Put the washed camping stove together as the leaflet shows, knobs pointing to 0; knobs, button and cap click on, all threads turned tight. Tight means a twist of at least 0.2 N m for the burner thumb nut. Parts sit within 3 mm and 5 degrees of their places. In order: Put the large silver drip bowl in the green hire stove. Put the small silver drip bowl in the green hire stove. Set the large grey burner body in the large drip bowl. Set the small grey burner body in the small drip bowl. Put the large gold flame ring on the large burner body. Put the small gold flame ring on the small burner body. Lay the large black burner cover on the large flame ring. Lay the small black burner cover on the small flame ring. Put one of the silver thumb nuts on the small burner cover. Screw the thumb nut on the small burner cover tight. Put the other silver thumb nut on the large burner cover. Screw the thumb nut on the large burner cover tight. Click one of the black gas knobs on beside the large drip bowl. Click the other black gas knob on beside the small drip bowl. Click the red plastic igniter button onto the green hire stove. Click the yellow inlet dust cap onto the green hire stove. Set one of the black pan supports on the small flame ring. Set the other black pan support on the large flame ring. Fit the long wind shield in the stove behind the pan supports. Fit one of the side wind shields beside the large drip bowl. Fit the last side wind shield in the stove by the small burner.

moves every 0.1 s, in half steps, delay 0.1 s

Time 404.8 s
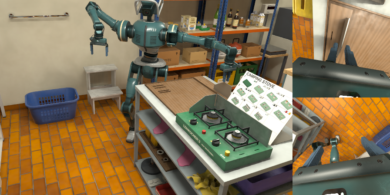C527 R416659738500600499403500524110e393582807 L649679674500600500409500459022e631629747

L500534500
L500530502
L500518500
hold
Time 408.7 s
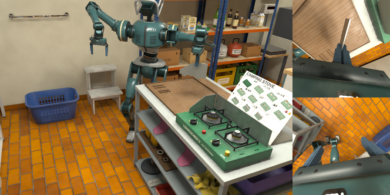C527 R414659738500600499403500525110e391582807 L588643652500600500458500409003e601616720

B515481479
B519477474
B521473469
B524470465
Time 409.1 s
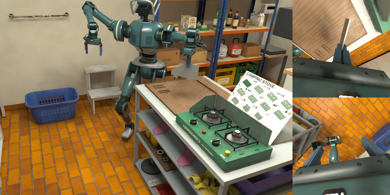C527 R400659741500600499405500531110e380582812 L567643644500600500452500412003e583616709

B526467461
B528464459
B529462457
B531460455
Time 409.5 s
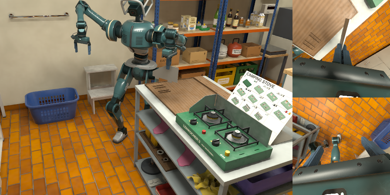C527 R376659747500600499409500542110e363582820 L531643632500600500443500418003e553616695

B531460454
B531459453
B531460454
B531460455
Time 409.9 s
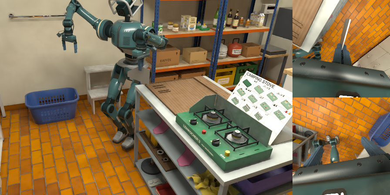C527 R348659758500600499416501554110e345582832 L486643623500600500432500426003e517616682

B529462457
B527465459
B525468463
B524471466
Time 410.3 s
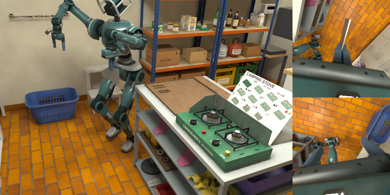C527 R324659772500600499423501564110e331582845 L444643620501600500424500435003e483616675

B521474470
B518478474
B514482480
B510487486
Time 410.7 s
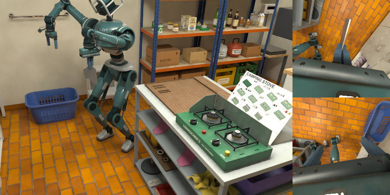C527 R309659782500600499429501570110e323582854 L416643621501600500419500442003e461616673

B506492491
B503497496
B503500500
B506502505
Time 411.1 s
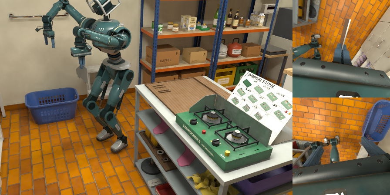C527 R305659785500600499430501572110e321582855 L409643622500600500417500444003e457616673

B511503508
B516504511
B520505514
B524507518
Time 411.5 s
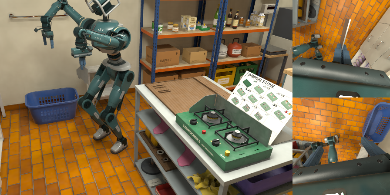C527 R303659778500600499428501570110e316582847 L411643617500600500419500442003e458616668

B529508521
B533509524
B537510527
B541512531
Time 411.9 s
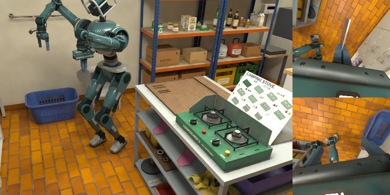C527 R298659759500600499424500565110e306582827 L416643605500600500423500437003e460616659

B545513534
B549515536
B552515538
B555516540
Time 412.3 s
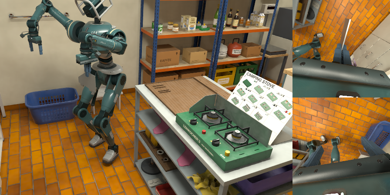C527 R293659728500600499418501557110e294582796 L426643587500600500429500429003e464616644

B557517543
B560519545
B563520547
B566520548
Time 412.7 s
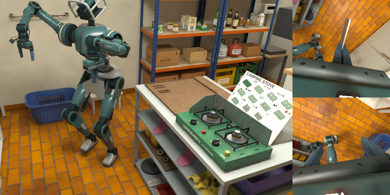C527 R292659689500600499411500546110e284582756 L441643566500600500439500421003e472616627

B568521550
B570521552
L502500500 B571522553
B572522554
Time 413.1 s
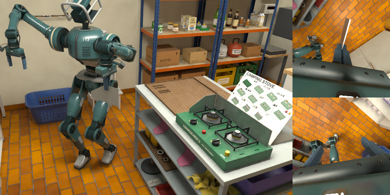C527 R296659644500600499406500533110e278582708 L461643544500600500451500413003e483616609

B573523554
B574523555
B575524556
B575524556
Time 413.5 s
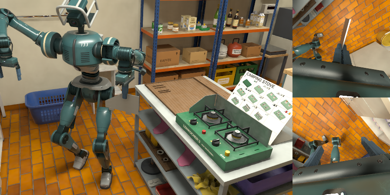C527 R308659596500600499402500517110e280582656 L487643524500600500466500406003e499616591

B575524555
B574523555
B574523555
B573523555
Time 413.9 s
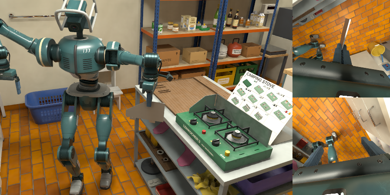C527 R328659550500600499400500501110e291582605 L516643508500600500481500402003e517616576

B572522553
B571522553
B569522552
B567521550
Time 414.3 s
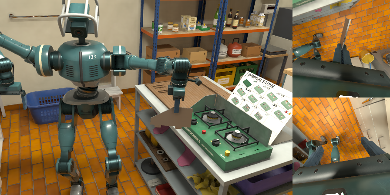C527 R353659509501600499401500486110e308582558 L546643497500600500497500400003e536616565

B565520548
B563519546
B560518545
B557517543
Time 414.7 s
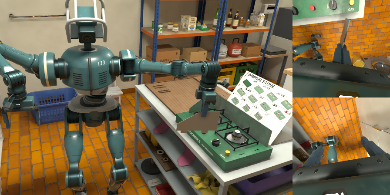C527 R382659477501600499404500472110e330582520 L575643491500600500510500401003e554616557

B554516540
B551515537
B548514535
B544513533
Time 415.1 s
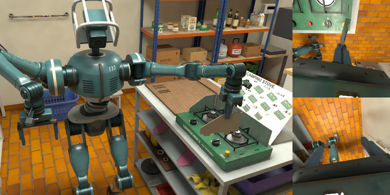C527 R408659453501600500408500461110e351582491 L598643490500600500522500402003e570616553

B540511530
B536510526
B532509523
B528508521
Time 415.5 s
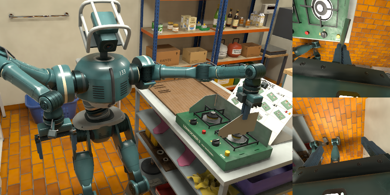C527 R429659438501600500411500454110e368582472 L615643490500600500530500405003e581616551

B523506518
B519505514
B515504510
B510503507
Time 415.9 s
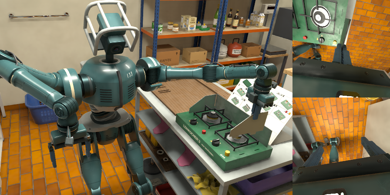C527 R442659430501600500414500450110e378582462 L625643491500600500535500406003e588616550

B505501504
hold
hold
hold
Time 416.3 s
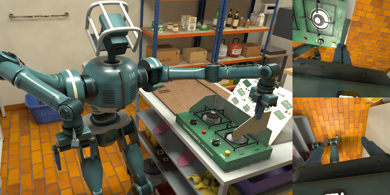C527 R444659428501600500414500449110e379582460 L627643491500600500535500407003e588616550

hold
L515514513500498500500
L530530529500496500500
L547552544500494500500
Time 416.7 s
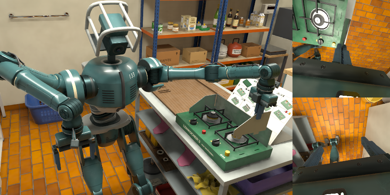C527 R444659428501600500414501449110e379582460 L629645493500600500536500407003e589617552

L552566547500494500500
L539584535
L520590519500498500500
L505578507
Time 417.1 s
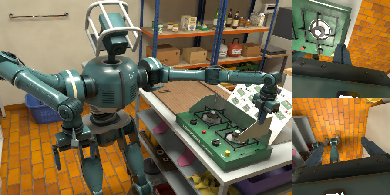C527 R444659428501600499414500449110e379582460 L638660501500600500539500408003e591624557

L500556502
L500530500
hold
hold
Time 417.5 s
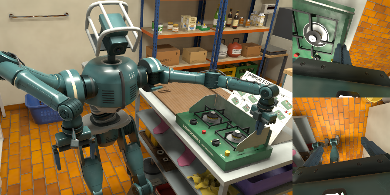C527 R444659428501600499414501449110e379582460 L638670501500600500540500408003e591628559

hold
L504502497
L507508493
L507508493
L504506497
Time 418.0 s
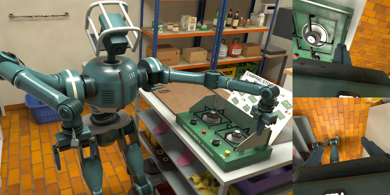C527 R444659428501600499414500449110e379582460 L639671500500600500540500408003e591628557

hold
L500504500
L500504500
L500504500
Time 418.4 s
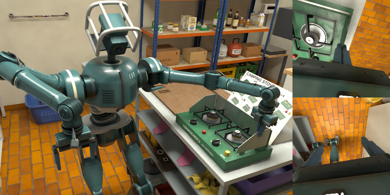C527 R444659428501600499414500449110e379582460 L639672500500600500540500408003e591629557

L498504500
L498504500
hold
hold
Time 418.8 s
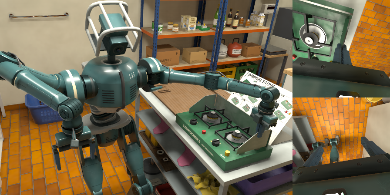C527 R444659428501600499414500449110e379582460 L639673500501600500540500408003e591629557

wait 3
L498500498
hold
hold
L498506500
L498512500
L498514500
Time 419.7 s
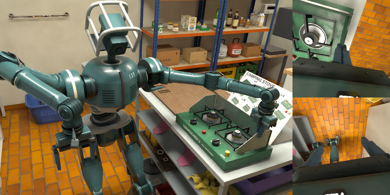C527 R444659428501600499414500449110e379582460 L639674500501600501540500408003e591630558

L498510498
hold
L498506498
hold
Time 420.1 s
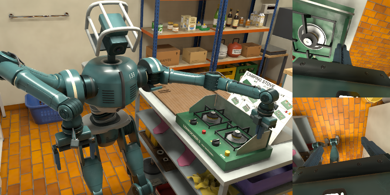C527 R444659428501600499414500449110e379582460 L639675501501600500540500408003e591630558

hold
L498506498500500500540
L498506498500500500540
L500504500500500500540
L500500502500500500540
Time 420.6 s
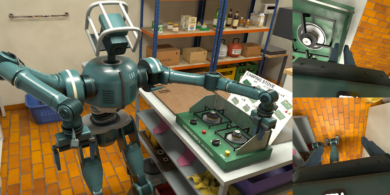C527 R444659428501600500414500449110e379582460 L639676500501600500540500408025e591630558

L500500500500500500540
L500500500500500500540
L500500500500500500537
hold
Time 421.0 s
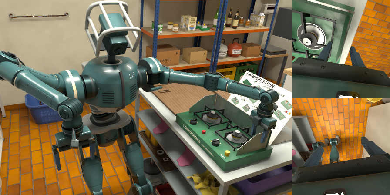C527 R444659428501600499414500449110e379582460 L639676500501600500540500408061e591630558

hold
hold
hold
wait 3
L500486500e502486500
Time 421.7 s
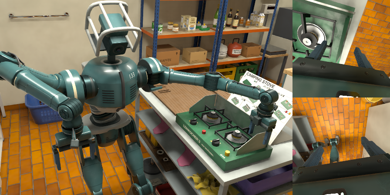C527 R444659428501600499414500449110e379582460 L639676500501600500540500408080e591630558

L500462500
L491438498
L473424495
L444430493
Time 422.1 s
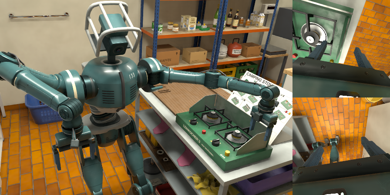C527 R444659428501600500414500449110e379582460 L638667500501600500540500408080e591625558

L413454492
L395478492
L388488489
L386488488e501500524
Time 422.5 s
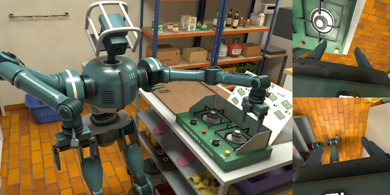C527 R444659428501600500414500449110e379582460 L620658498501600500540499408080e592626566

L384486488e500494512
L388486489
L394488490
L408488489
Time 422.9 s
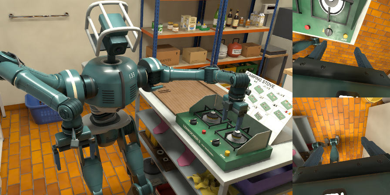C527 R444659428501600500414500449110e379582460 L597655496502600500540499408080e592625567

L429492493e498484492
L454496495e499482494
L479498498e500490498
hold
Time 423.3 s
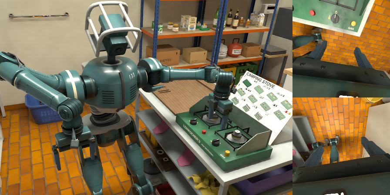C527 R444659428501600499414501449110e379581460 L584654495501600500540500408080e592622566

hold
hold
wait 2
L502500500
hold
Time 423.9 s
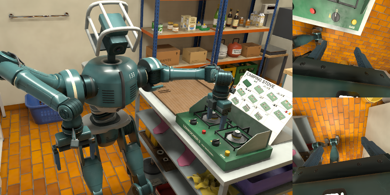C527 R444659428501600500414500449110e379581460 L584654495501600500540500408080e592623566

hold
hold
hold
hold
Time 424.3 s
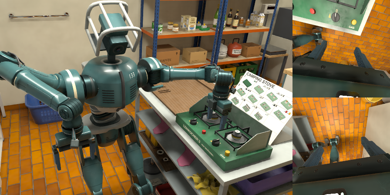C527 R444659428501600499414500449110e379581460 L584654495501600500540500408080e592623566

hold
hold
hold
hold
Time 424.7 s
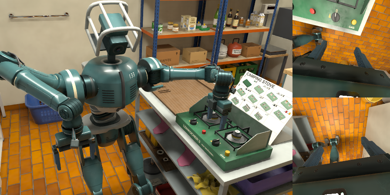C527 R444659428501600499414500449110e379581460 L584654495501600500540500408080e592623566

done
